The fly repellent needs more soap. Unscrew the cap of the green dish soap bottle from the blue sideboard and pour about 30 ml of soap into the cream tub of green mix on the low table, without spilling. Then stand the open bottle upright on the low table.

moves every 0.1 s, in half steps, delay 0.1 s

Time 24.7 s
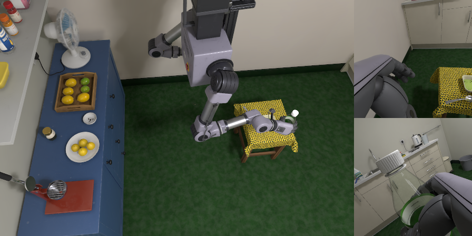C560 R656829435558547566577495436028t515521623i522563624m505564625r487573621l465578610e528820414 L575854560525590465419500442096t515509624i526398625m505397625r484398622l461401605e466796542

B499500505
hold
hold
Ri500492498r499496499
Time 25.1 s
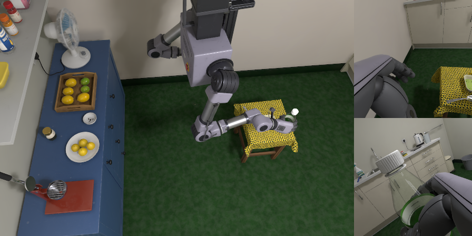C560 R656829437557547567577495437029t515521623i522564624m505564625r487573621l465578610e529820414 L573854560525590466419500441096t515509624i526398625m505397625r484398622l461401605e464796541

Ri500492498m500491496r499496499
Ri500492498r499496499
Ri500493499r499496499
Ri500493499r499496499
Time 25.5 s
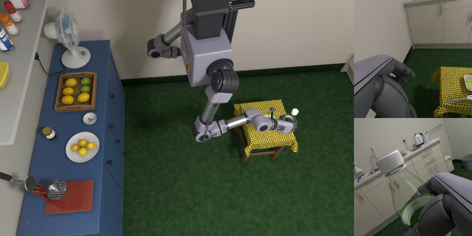C560 R656829437558547567577495437029t515521623i522564624m505564625r487573621l465578610e529820413 L573854560525590466419500441096t515509624i526398625m505397625r484398622l461401605e464796541

Ri500493499r499496499
Ri500492498r499496499
Ri500491498r499496499
R500500500i500492498r499496499
